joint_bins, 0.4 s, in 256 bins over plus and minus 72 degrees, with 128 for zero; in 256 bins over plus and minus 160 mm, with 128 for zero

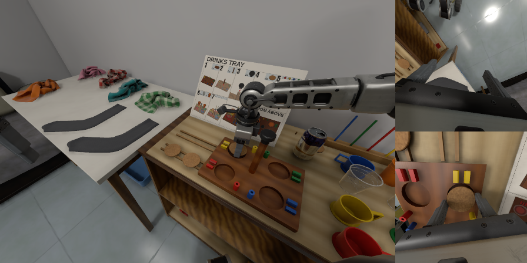R joints 97 53 -109 104 -89 76 -8, 437 -246 53, 0 0 -100, 85 -53 0, 64. L joints 135 70 -113 118 -68 100 -133, 345 300 244, 0 0 -100, 0 100 0, 110. Torso joints 342. Base. Head -13 41. Camera 122 -18 442, 73 -16 -66, -22 -98 0

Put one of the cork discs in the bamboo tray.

126 127 127 127 126 126 128 177 128 128 128 128 128 128 128 255 128 128 128 128 128 128
